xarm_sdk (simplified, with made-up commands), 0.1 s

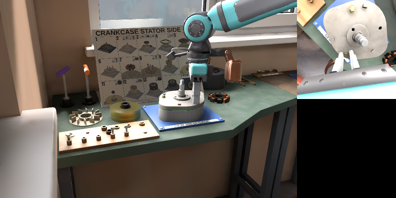R 579 -144 78, 0 0 -100, 6 -100 0, 19. Base. Camera 611 690 396, 14 -92 -36, -99 -14 -1
arm.set_servo_cartesian([579.1, -143.9, 78.4, -179.8, 0.2, 3.2])
arm.set_gripper_position(150)
base.move(0.0, 0.0, 0.0)

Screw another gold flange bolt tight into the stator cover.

arm.set_servo_cartesian([579.1, -144.3, 78.3, -179.8, 0.2, 3.3])
arm.set_gripper_position(192)
base.move(-0.1, 0.0, 0.0)
